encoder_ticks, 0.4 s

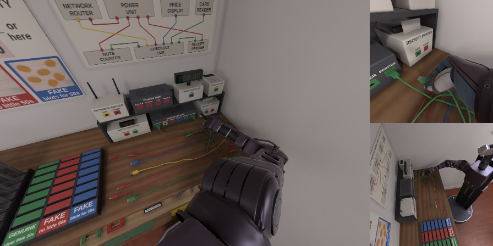R joints -28 51 25 96 13 -61 119, 344 -594 56, 58 -9 -81, -23 -97 -6, 5, tips 13 26 105, 13 49 106, 5 38 53, -9 36 47, -18 35 43. Torso joints 699. Base. Head -52 45. Camera 99 -68 623, 44 -56 -71, -79 -61 0
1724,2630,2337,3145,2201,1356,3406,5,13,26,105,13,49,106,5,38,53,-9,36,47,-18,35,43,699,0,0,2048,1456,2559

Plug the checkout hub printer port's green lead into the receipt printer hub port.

1882,2632,2282,2932,2104,1372,3468,0,14,41,101,15,35,101,5,38,53,-9,36,47,-18,34,43,699,0,0,2048,1457,2559
